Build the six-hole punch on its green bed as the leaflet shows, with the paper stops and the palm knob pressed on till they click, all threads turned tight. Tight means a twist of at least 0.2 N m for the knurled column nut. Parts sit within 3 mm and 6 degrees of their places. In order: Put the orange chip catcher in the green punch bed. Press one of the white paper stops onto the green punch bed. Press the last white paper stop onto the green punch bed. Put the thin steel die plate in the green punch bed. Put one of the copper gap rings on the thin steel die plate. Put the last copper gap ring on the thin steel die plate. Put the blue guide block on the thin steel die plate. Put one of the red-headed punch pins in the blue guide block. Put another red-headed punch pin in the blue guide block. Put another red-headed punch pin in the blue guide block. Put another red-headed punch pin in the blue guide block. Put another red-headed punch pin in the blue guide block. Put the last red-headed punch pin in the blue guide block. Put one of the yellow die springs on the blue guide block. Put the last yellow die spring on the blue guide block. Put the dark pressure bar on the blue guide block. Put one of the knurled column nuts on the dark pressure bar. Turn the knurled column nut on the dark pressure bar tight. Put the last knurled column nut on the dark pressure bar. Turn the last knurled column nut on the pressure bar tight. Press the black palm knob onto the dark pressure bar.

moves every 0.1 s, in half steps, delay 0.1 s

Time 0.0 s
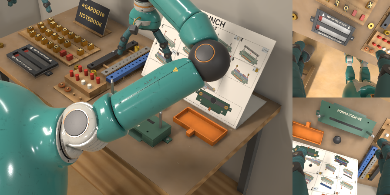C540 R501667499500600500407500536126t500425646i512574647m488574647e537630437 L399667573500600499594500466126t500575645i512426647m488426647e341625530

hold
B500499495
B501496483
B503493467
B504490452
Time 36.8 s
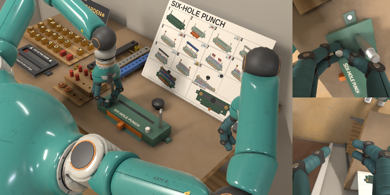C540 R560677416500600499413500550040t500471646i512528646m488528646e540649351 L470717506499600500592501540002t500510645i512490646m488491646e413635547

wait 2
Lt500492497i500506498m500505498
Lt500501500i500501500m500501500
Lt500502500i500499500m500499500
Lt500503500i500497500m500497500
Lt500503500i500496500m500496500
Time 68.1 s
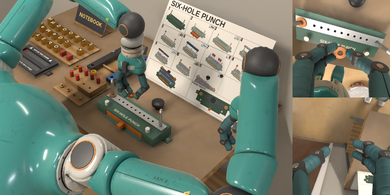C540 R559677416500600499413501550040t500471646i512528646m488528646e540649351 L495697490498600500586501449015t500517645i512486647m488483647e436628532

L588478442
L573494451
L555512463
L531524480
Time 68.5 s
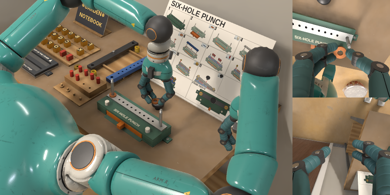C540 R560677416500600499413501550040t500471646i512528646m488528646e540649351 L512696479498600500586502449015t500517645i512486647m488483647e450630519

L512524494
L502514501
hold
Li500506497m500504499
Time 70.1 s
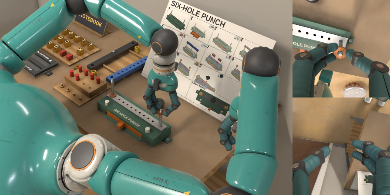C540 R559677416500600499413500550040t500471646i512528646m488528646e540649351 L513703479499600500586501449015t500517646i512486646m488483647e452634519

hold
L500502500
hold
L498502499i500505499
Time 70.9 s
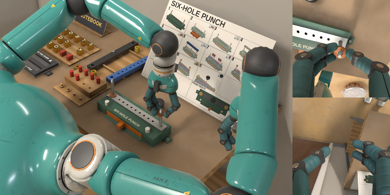C540 R559677416500600499413500550040t500471646i512528646m488528646e540649351 L513704479499600500586501449015t500517646i512486647m488483647e452634519

Li500505498
hold
hold
L500508500
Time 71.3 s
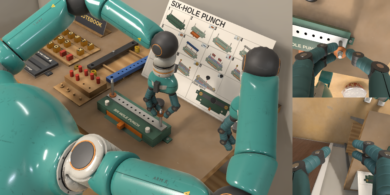C540 R559677416500600499413500550040t500471646i512528646m488528646e540649351 L513705479499600500586501449015t500517645i512486646m488483647e452634519

L500518500
L500526500
L500530500
L500532500
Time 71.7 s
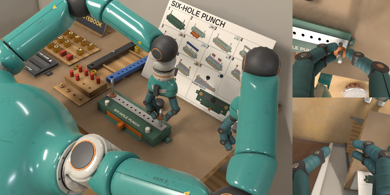C540 R559677416500600499413500550040t500471646i512528646m488528646e540649351 L513709479499600500586501449015t500517645i512486646m488483647e453636520

L500532500
L500526500e504504498
L500518500e502500497
L500508500e500500500
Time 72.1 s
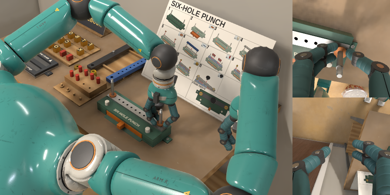C540 R559677416500600499413500550040t500471646i512528646m488528646e540649351 L513715479499600500586501449015t500517645i512486646m488483647e454638520

Le500504503
hold
hold
Lt500496499i500503499m500503499
Lt500499500i500501500m500501500
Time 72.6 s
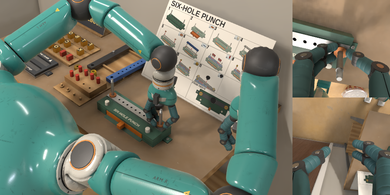C540 R559677416500600499413500550040t500471646i512528646m488528646e540649351 L513716479499600500586501449015t500517645i512486646m488483647e454639520

Lt500501500i500499500m500499500
Lt500502500i500498500m500498500
Lt500503500i500496500m500496500
Lt500504500i500495500m500495500
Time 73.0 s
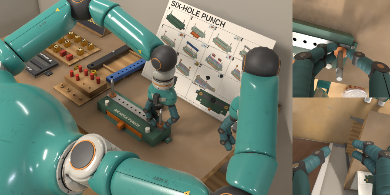C540 R559677416500600499413500550040t500471646i512528646m488528646e540649351 L513716479499600500586501449018t500519646i512485647m488482647e454639520

Lt500511500i500487500m500489500
Lt500511500i500488500
hold
hold
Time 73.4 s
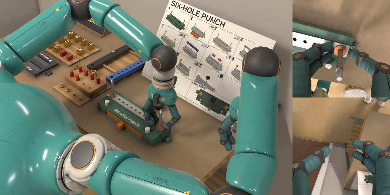C540 R559677416500600499413500550040t500471646i512528646m488528646e540649351 L513716479499600500586501449039t500529646i512473647m488472647e454639520

hold
hold
L500498500
L499488502
L497476508
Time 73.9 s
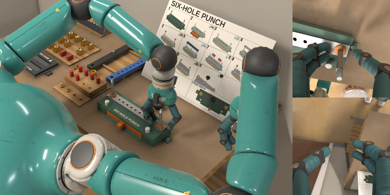C540 R560677416500600499413500550040t500471646i512528646m488528646e540649351 L513715479499600500586501449044t500531646i512470647m488470647e454638520

L493468531500502500500
L485468560500504500500
L476478586500506500500
L470492601500508500500
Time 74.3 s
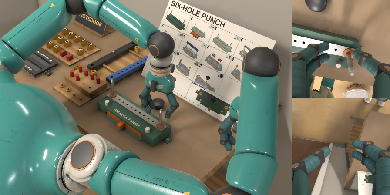C540 R560677416500600499413500550040t500471646i512528646m488528646e540649351 L511709488499600500585501447044t500531646i512470647m488470647e450636524

L468498607500508500500
L471500607500508500500e443504550
L471500607500506500500
L472498605500506500500
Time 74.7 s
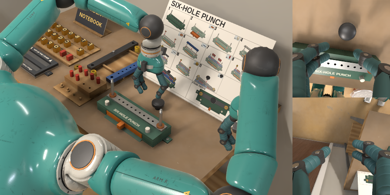C540 R559677416500600499413500550040t500471646i512528646m488528646e540649351 L503708513500600499581500442044t500531646i512470647m488470647e434638539

L471500604500508500500
L469500606502508501500
L471498604502508501500
L471500607500508500500e459510523
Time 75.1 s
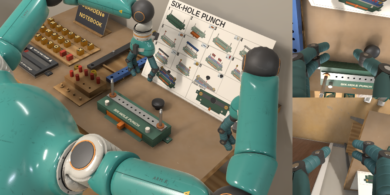C540 R559677416500600499413500550040t500471646i512528646m488528646e540649351 L497708533499600499578500438044t500531646i512470647m488470647e426640545

L471500607500506500500
L473504601500506500500
L478516583500506500500
L483530562503504500500
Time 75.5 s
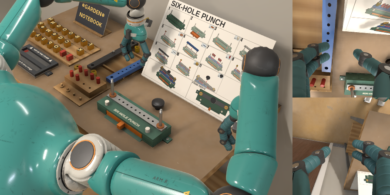C540 R559677416500600499413500550040t500471646i512528646m488528646e540649351 L490710557499600499575499433044t500531646i512470647m488470647e416645550

L491532533503502500500
L496524512
L500514500
hold
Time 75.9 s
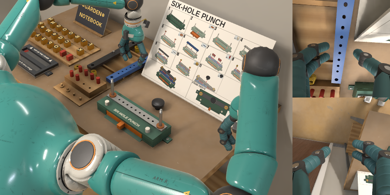C540 R559677416500600499413500550040t500471646i512528646m488528646e540649351 L489715562500600500574500433044t500531646i512470647m488470647e416647552

hold
hold
L499510502500508500500t500494500i500505500m500506500
L496522502500514500500
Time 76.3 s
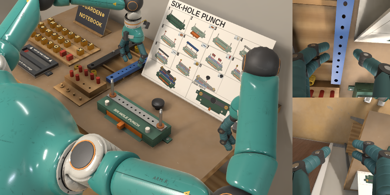C540 R559677416500600499413500550040t500471646i512528646m488528646e540649351 L489716561500600500572500431042t500531646i512471647m488471647e416648552

L497530500t500494500i500505500m500506500
L500530500t500494500i500505500m500506500
L500522500t500494500i500505500m500506500
L500514500t500494500i500505500m500506500
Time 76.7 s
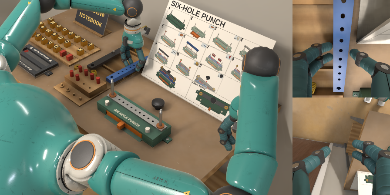C540 R559677416500600499413500550040t500471646i512528646m488528646e540649351 L488722562500600500570500428028t500523646i512477647m488478647e416651553

Lt500494500i500505500m500501500
Lt500498499i500501500m500503499
Lt500486494i500510496m500513495
Lt500474487i500520492m500523491
Lt500466481i500527488m500529487
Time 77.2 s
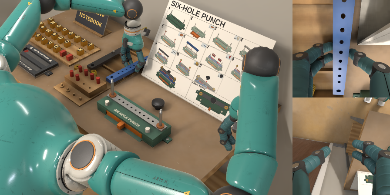C540 R559677416500600499413500550040t500471646i512528646m488528646e540649351 L488722562500600500570500428023t500520646i512480647m488480647e416651553

hold
Lt500468482
hold
hold
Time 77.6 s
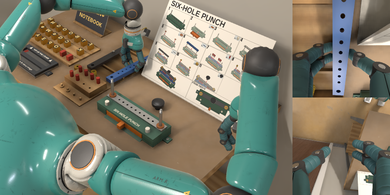C540 R559677416500600499413500550040t500471646i512528646m488528646e540649351 L488723562500600500570500428021t500518645i512480646m488480647e416651553

L500486500
L498470499
L490446490e486470495
L481430479e475460494
L465428463e458460497
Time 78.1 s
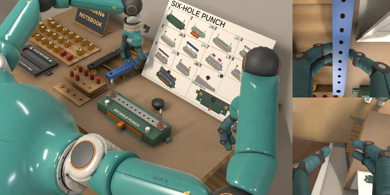C540 R560677416500600499413500550040t500471646i512528646m488528646e540649351 L488717561500600500570500428021t500518645i512480646m488480647e414648552

L451440448e447464499
L446460445e447472499
L450474450e451482500
L462484461e464488499
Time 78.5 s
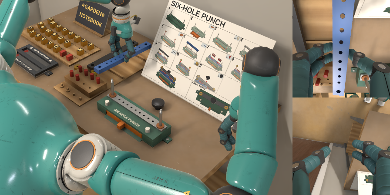C540 R559677416500600499413500550040t500471646i512528646m488528646e540649351 L478704551500600500570500428021t500518645i512480646m488480647e404640552

L470488466
L467488457497504500500
L460484442497512500500
L464480426500526500500
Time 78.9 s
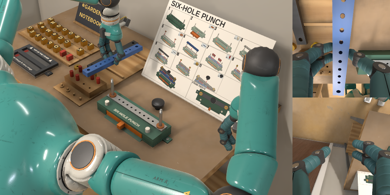C540 R560677416500600499413500550040t500471646i512528646m488528646e540649351 L469701540500600499568499427021t500518645i512480646m488480647e395638551

L476478412500540500500e499482492
L500480417499552502500e524480490
L522482430499560502500e547484489
L539484442500564500500e557488489
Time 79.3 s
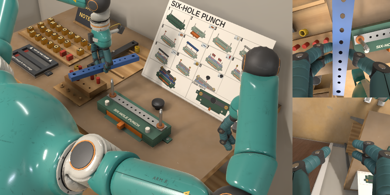C540 R559677416500600499413500550040t500471646i512528646m488528646e540649351 L466697525500600499547500412021t500518645i512480646m488480647e396635550

L545486451500564500500e564492486
L548488453500564500500e564496486
L549488454500562500500e565500485
L549488454500562500500e564500482
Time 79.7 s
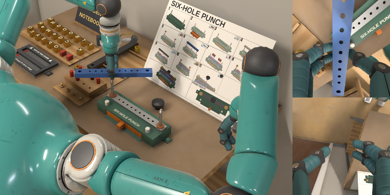C540 R559677416500600499413501550040t500471646i512528646m488528646e540649351 L476694512499600500495500400021t500518645i512480646m488480647e413633547

L548488453500562500500e562500478
L547490455498562499500e558502477
L543494457498558499500
L534506465500548500500
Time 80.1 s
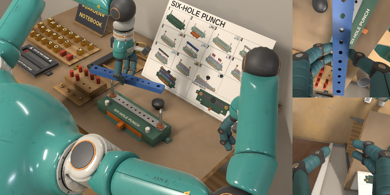C540 R560677416500600499413501550040t500471646i512528646m488528646e540649351 L487692503499600500450499413021t500518645i512480646m488480647e426634542

L526522474500536500500
L518526485500520500500
L506522495
L500512500
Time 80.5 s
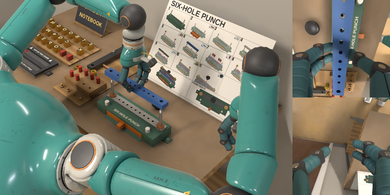C540 R560677416500600499413500550040t500471646i512528646m488528646e540649351 L492697498498600500432499426021t500518645i512480646m488480647e432637540

L499504502500500497500
hold
hold
hold
